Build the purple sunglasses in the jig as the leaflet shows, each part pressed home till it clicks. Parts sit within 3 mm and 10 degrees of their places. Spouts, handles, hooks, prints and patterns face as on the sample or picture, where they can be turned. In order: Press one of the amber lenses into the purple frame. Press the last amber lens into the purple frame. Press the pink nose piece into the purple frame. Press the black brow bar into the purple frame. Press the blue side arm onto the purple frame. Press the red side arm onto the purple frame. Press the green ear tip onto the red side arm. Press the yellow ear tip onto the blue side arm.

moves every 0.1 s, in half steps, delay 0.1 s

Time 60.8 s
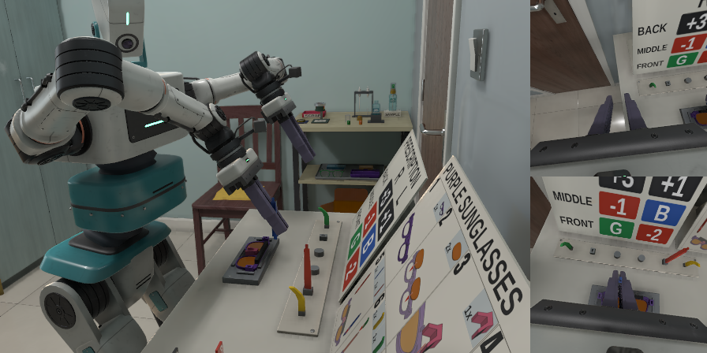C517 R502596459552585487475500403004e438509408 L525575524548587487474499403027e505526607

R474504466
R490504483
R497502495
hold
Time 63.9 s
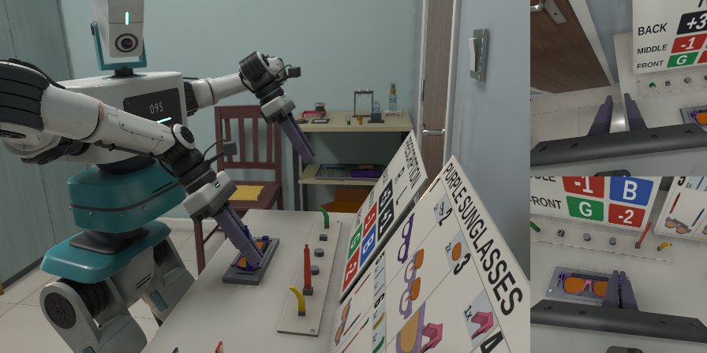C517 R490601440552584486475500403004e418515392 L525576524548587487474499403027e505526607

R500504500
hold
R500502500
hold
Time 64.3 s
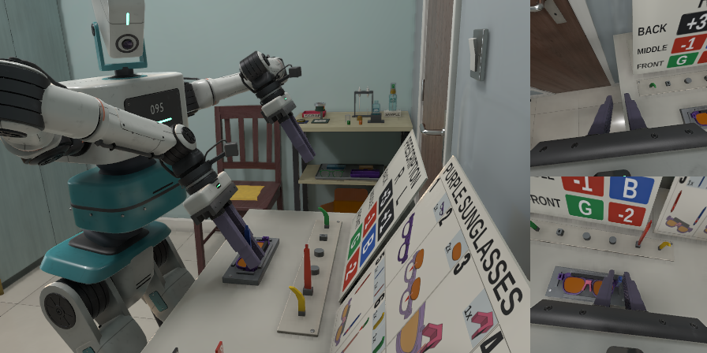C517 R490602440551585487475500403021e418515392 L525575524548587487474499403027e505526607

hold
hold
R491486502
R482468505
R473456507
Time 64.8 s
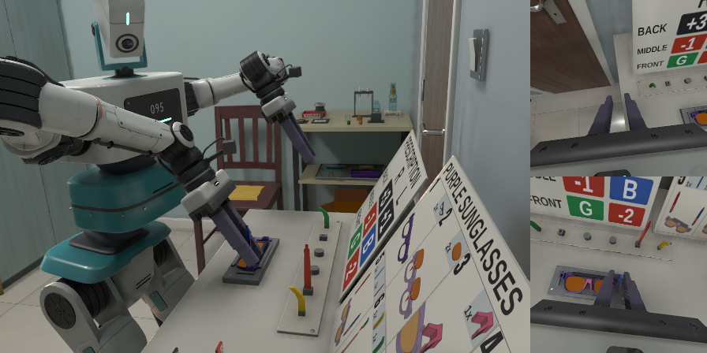C517 R489600441551585487475500403021e417514392 L525575524548587487474499403027e505526607

R471450507
R474440505e464468503
R478430504e461464506
R494424492e460472503
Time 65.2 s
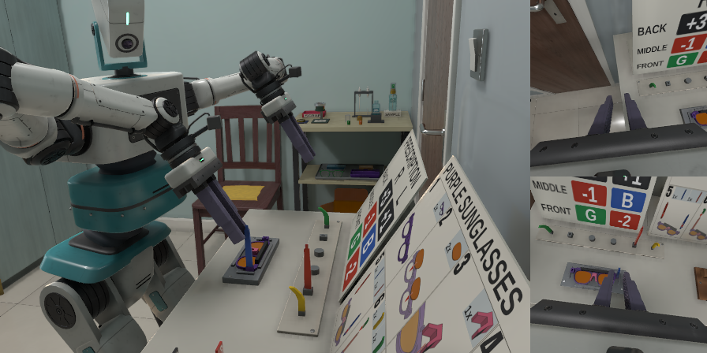C517 R483587442552585487475500403021e410509391 L525575524548587487474499403027e505526607

R515428475499500502505e465482501
R545462458e488498499
R568502448501500502500e513514497
R577530446e530520498
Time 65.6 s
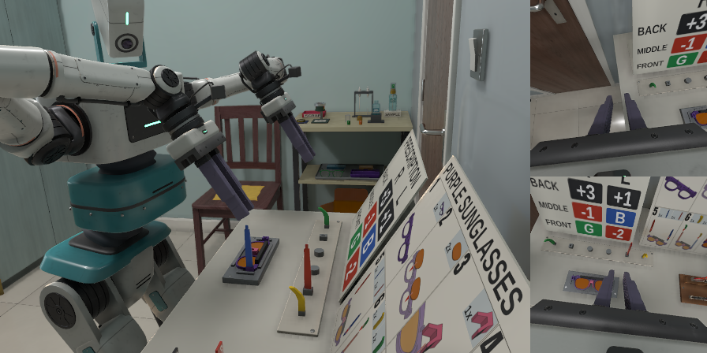C517 R489576436551585487475500403021e403505392 L525575524548587487474499403027e505526607

R574540450
R567548458
R557552466498500499500
R541544478
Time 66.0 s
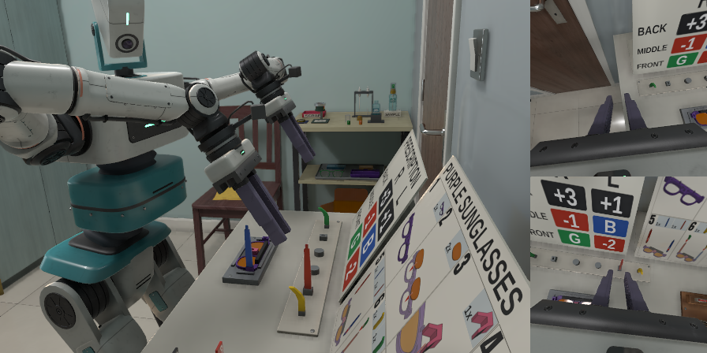C517 R504585426550586487475500403026e410510391 L525575524548587487474499403027e505526607

R525532490
R511516497
R504506499
hold
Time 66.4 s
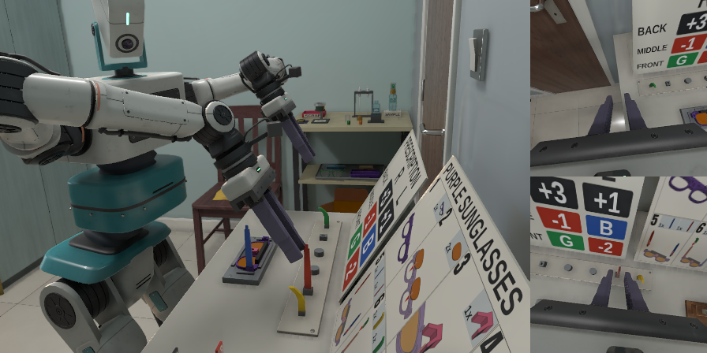C517 R509591424550586487475500403026e415513392 L525575524548587487474499403027e505526607

hold
R509518498
R518534495
R525544492e527512507
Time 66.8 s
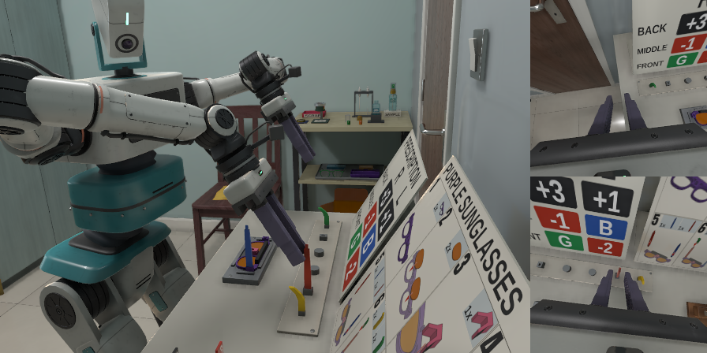C517 R510593423550586487475500403026e416514392 L525575524548587487474499403027e505526607

R527544493502500501500
R524540496
R518532497
R509516496
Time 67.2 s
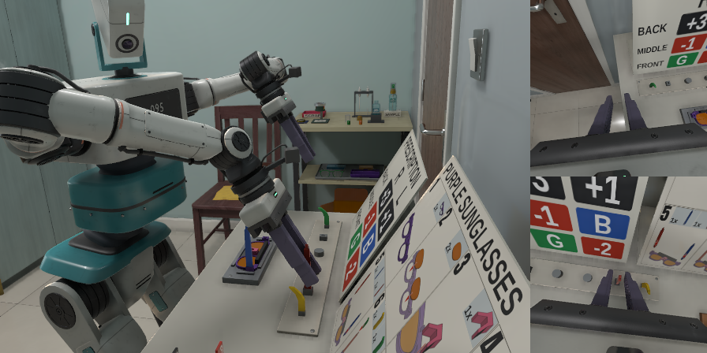C517 R516602422549586487475500403026e422517393 L525575524548587487474499403027e505526607

R502504499
hold
R500500500500500500474
hold
hold
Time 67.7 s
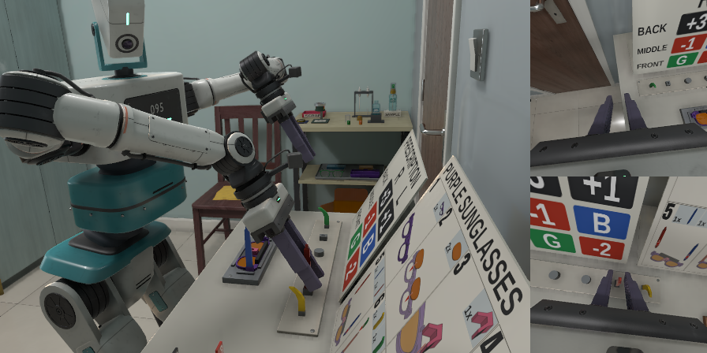C517 R516604422550586487475500403026e423518393 L525575524548587487474499403027e505526607

hold
hold
hold
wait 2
R500486500
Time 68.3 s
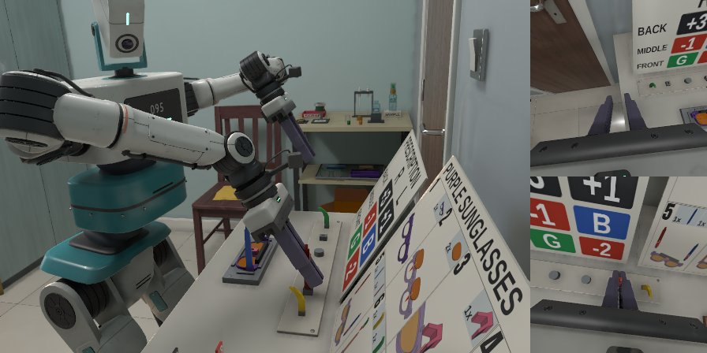C517 R516604422550586487475500403004e423518393 L525575524548587487474499403027e505526607

R499472504
R488464522
R476466543
R463476569e506472514
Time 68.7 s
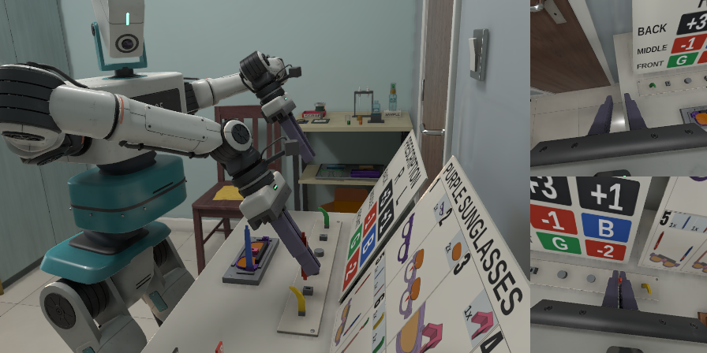C517 R515598425550586487475500403004e422516394 L525575524548587487474499403027e505526607

R455488587
R452498593
R454504593
R460506593e547480540
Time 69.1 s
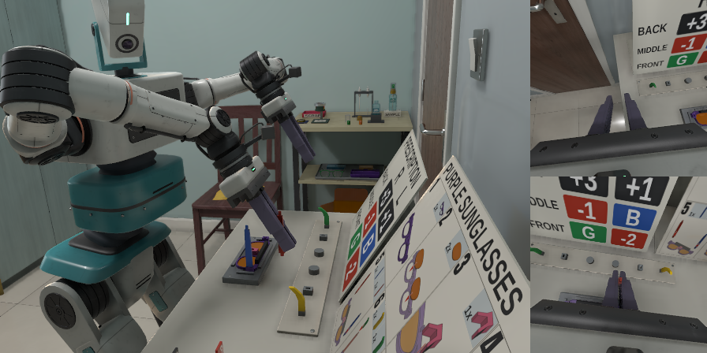C517 R506595441550586487475500403004e425511397 L525575524548587487474499403027e505526607

R468506587e550484543
R480504567e542492536
R490506545
R496504522
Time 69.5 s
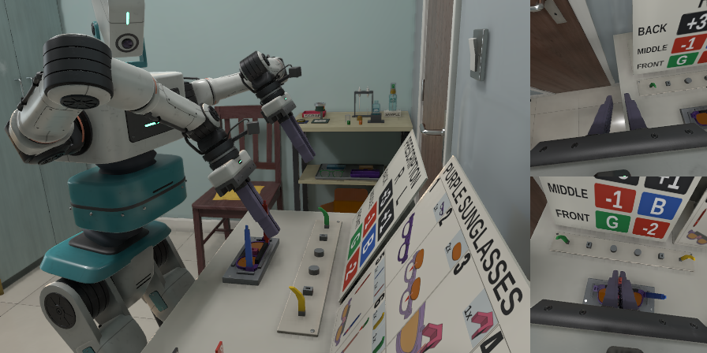C517 R499596459550586487475500403004e435508406 L525575524548587487474499403027e505526607

hold
R500500500
hold
R501500502
R499502520
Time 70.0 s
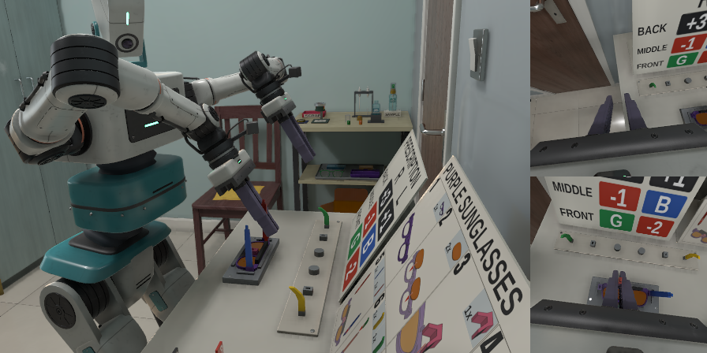C517 R499597461550586487475500403004e437508407 L525575524548587487474499403027e505526607

R498504539
R499506548
R500510546
R498514529
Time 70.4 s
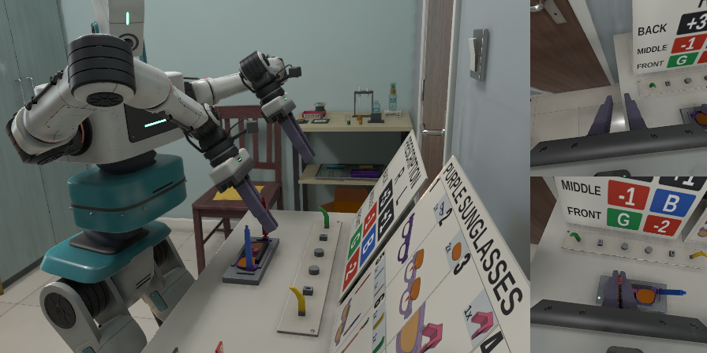C517 R499597468549586487475500403004e442509412 L525575524548587487474499403027e505526607

R499514510500498500500
R500514500
R500514500
R500510500e503498505
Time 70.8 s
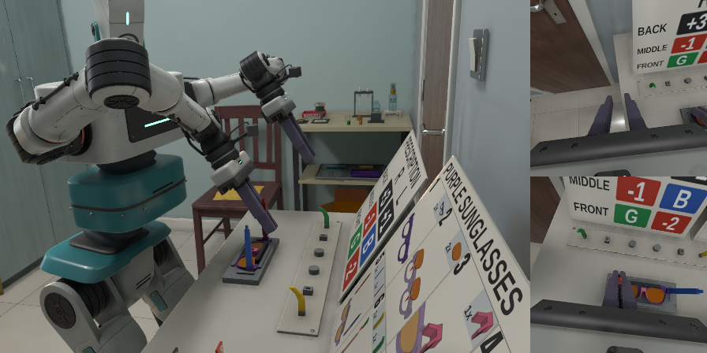C517 R498600472549586487476500403004e446510415 L525575524548587487474499403027e505526607

R500504500e501494504
hold
hold
R500516500
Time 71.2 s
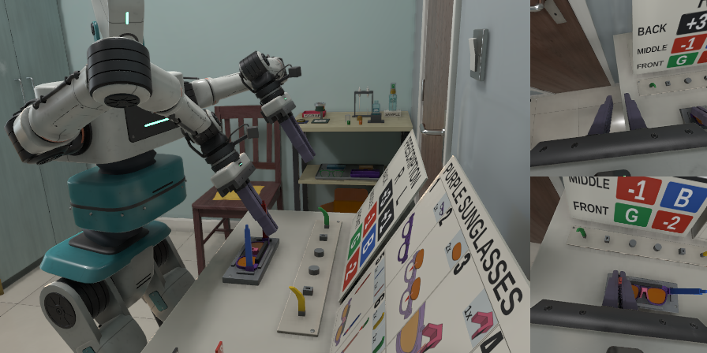C517 R498601472550586487476500403004e446510416 L525575524548587487474499403027e505526607

R500526500
R501534498
R501542498
R501544498
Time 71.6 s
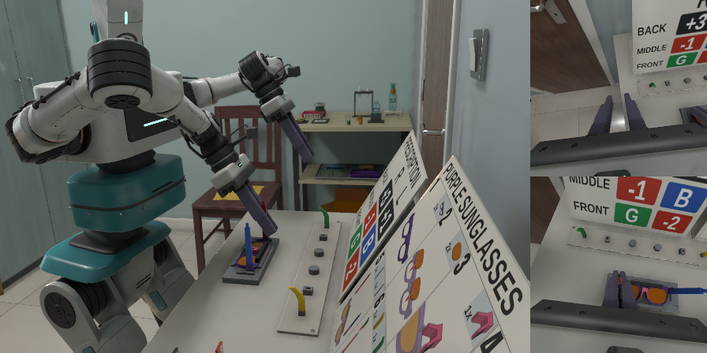C517 R498601472550585487476500403004e447511416 L525575524548587487474499403027e505526607

hold
hold
R499532498
R499522498
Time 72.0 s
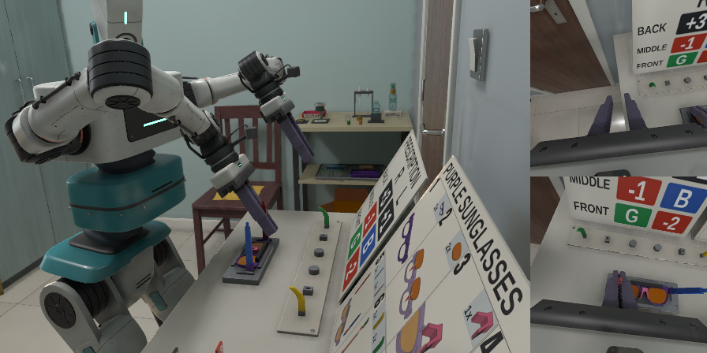C517 R498601472551585487476499403004e447511416 L525575524548587487474499403027e505526607

R501512498
R501506498501500502517
R500504500
hold
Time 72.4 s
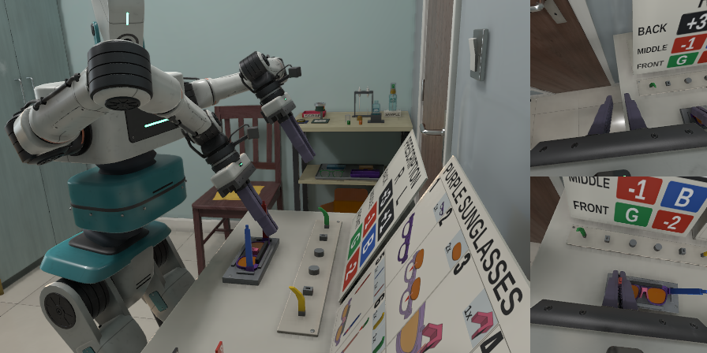C517 R499601472549586488476500403004e446511416 L525575524548587487474499403027e505526607

hold
R501500498
hold
hold
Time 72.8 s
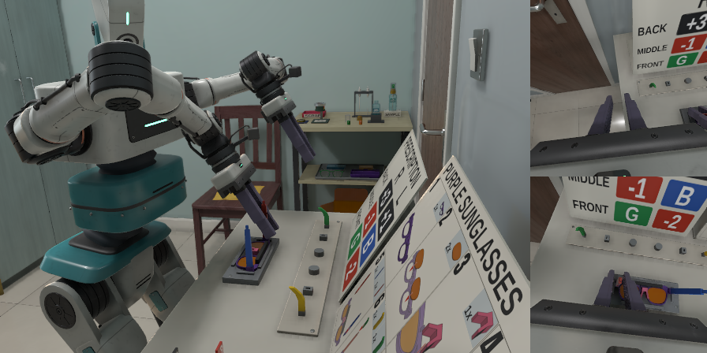C517 R498602472549586488476500403021e446511415 L525575524548587487474499403027e505526607

hold
R491484504
R482466505e487472503 L499502498
R473454507 L498506485
R471448507 L498512468
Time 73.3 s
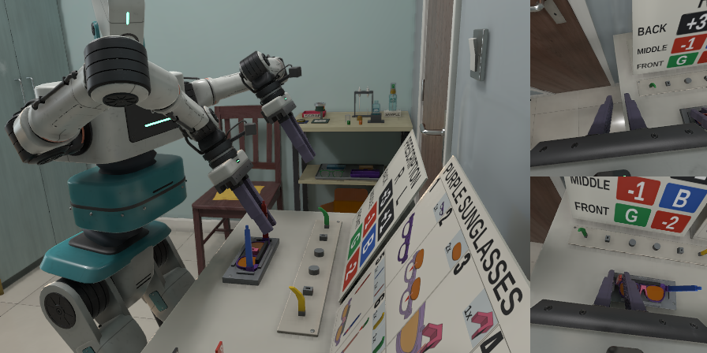C517 R497598473549586488476500403021e445508415 L525575524548587487474499403027e506526606

R472436503 L498522446e524494442
R474426497 L497528427
R477420479 L498532417
R483422456 L499536415
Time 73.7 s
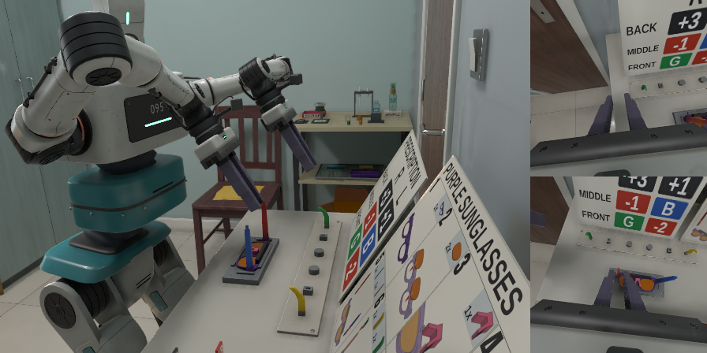C517 R490584473550586488476500403021e438500414 L525580513548587487475500403027e511525595

R492444429 L501540421501500498500
R502468409500502500506e421514439 L504540433
R509490399e423528440 L508534455
R513500398e430540446 L509526475
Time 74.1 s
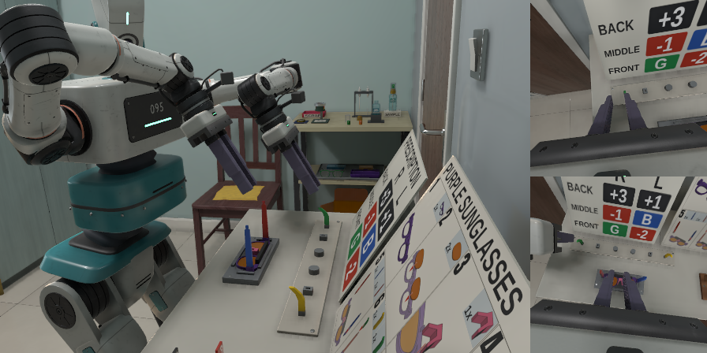C517 R488572459549586488475500403021e422499402 L525588496548587488475501403027e515528576

R513506398498500499500e434544453 L505514489
R513506398
R515506398
R515506398
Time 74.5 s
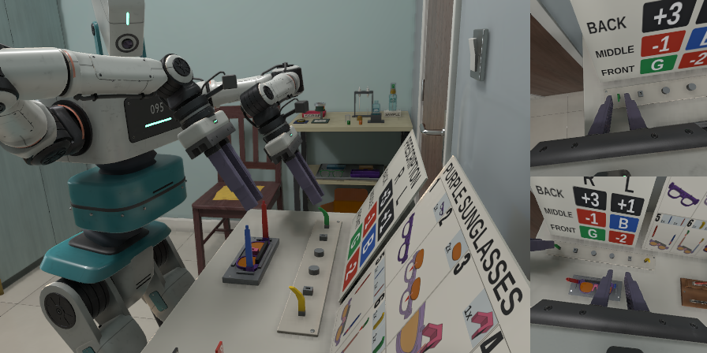C517 R491572437550586488475500403027e406509391 L526592493548587488475500403027e515530573

R514506404
R511508414
R507510436e475514493
R505508458
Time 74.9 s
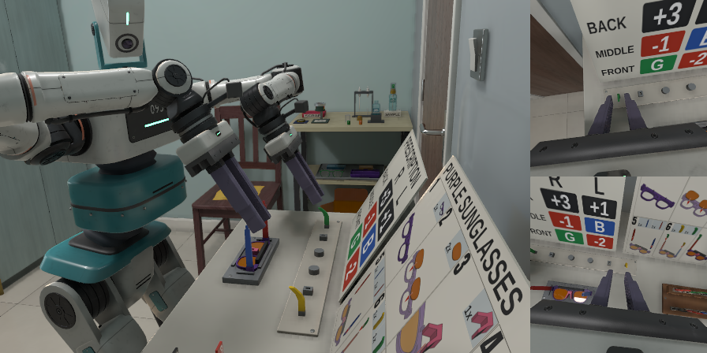C517 R494574416550586488475500403027e396517386 L526592493549587487475500403027e515530573

R503502480
hold
hold
hold
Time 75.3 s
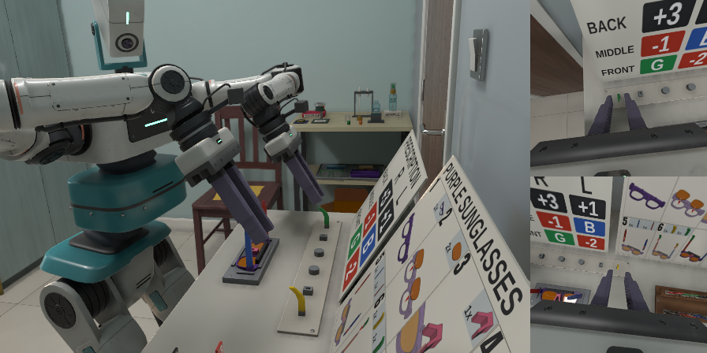C517 R495575410550586487475500403027e394518385 L526592493548587487475500403027e515530573

R500500500
L502502501
L511516499
L519532497
L524544494
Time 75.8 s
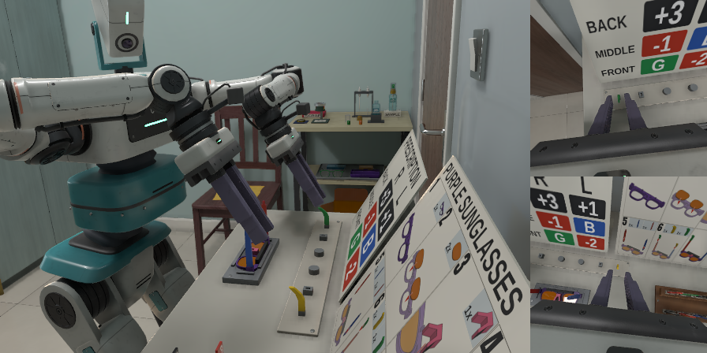C517 R495575410550586487475500403027e394518385 L528594493548587487475500403027e515531573

L525546492
L522540494
L518532497e501512498
L511516499e499502496
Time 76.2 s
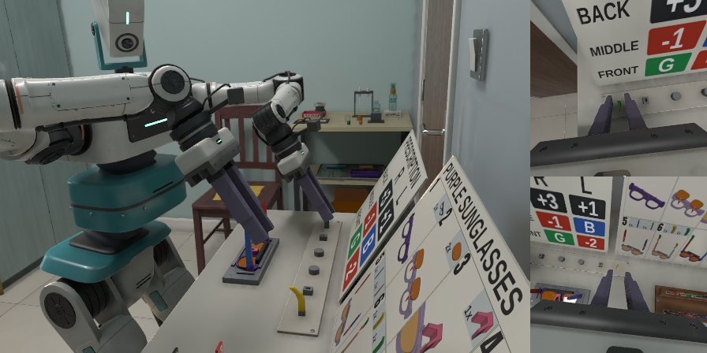C517 R495575410550586487475500403027e394518385 L533603491548587488475500403027e516536573

L502506499
hold
L500498500500500500473
hold
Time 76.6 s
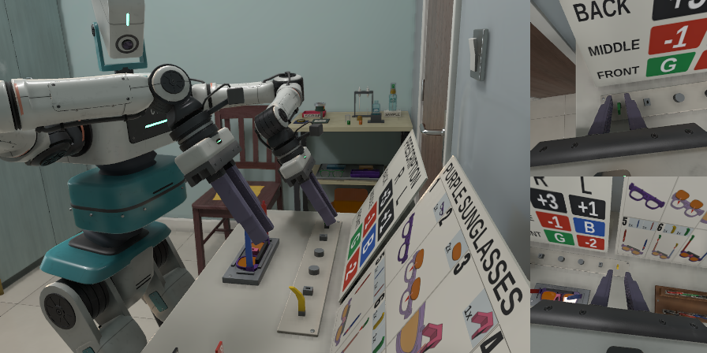C517 R495575410550586487475500403027e394518385 L534604491549587488475500403027e516537573

L500500500
hold
hold
hold
hold
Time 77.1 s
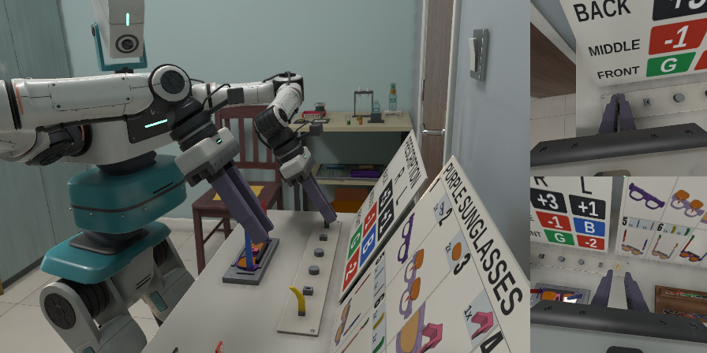C517 R495575410550586487475500403027e394518385 L534604491548587488475500403005e516536573

hold
L500486500
L498472499
L490458499
L478450498500498500500
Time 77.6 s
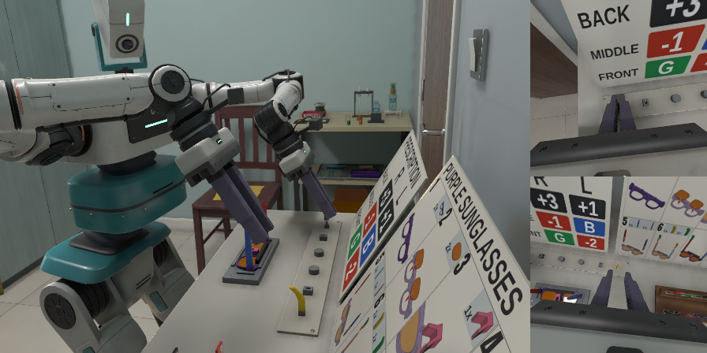C517 R495575410550586487475500403027e394518385 L533600491549587488475500403005e516535573

L457440492
L434436490
R500500500 L423438487
L417446484e492460454
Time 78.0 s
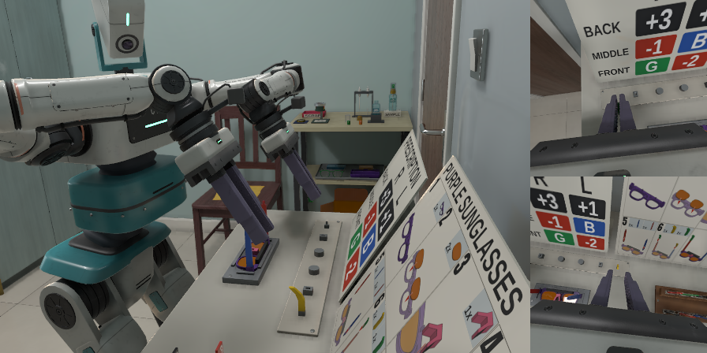C517 R495575410550586487475500403027e394518385 L522587490549586488475500403005e515529570

L420456476e489462443
L426466467e486468438
L447482467e483466448
L470494473e485468465
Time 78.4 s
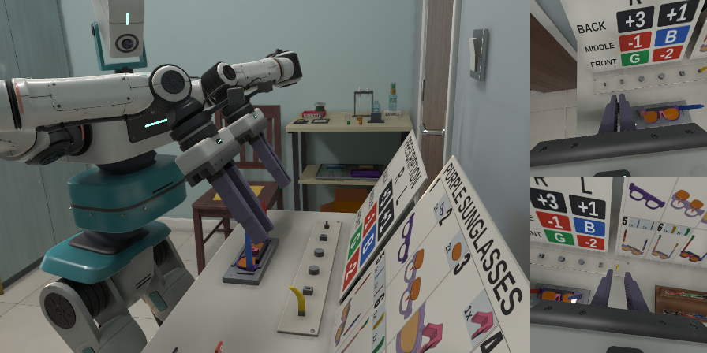C517 R495575410550586487475500403027e394518385 L506578484549586488475500403005e513521558

L488500484499500502500e492480485
L495500495
hold
hold
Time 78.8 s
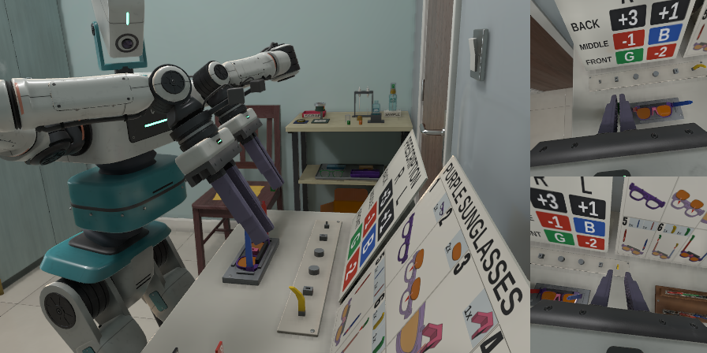C517 R495575410550586487475500403027e394518385 L503578481548587488476500403005e510516553

L493500488
L485502473
L477502463
L476502460
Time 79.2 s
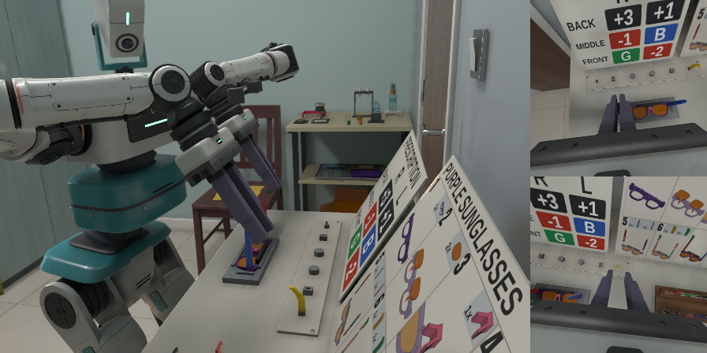C517 R495575410550586487475500403027e394518385 L501578477548587488476500403005e509516550

L483508472
L491514487
L499514498
L500512500
